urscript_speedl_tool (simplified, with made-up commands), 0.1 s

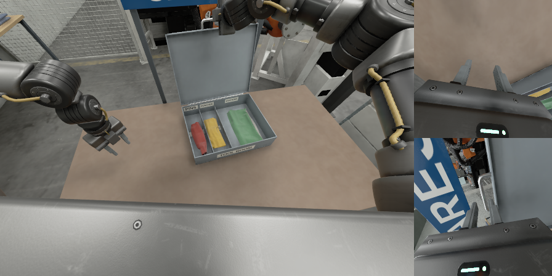R 41 217 687, -26 37 89, 10 93 -35, 24. L -340 490 265, 0 100 0, 56 0 83, 50. Base. Head 2 58. Camera 1494, 0 85 53, 100 0 0

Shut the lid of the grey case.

right: speedl(in_tool([0.003, -0.006, 0.079, -0.05, 0.01, -0.02]), a=5)
right: rq_move(200)
left: speedl(in_tool([0.000, 0.000, 0.000, 0.00, 0.00, 0.00]), a=5)
left: rq_move(139)
set_base([0.000, 0.000, 0.00])
set_head([0.00, 0.00])
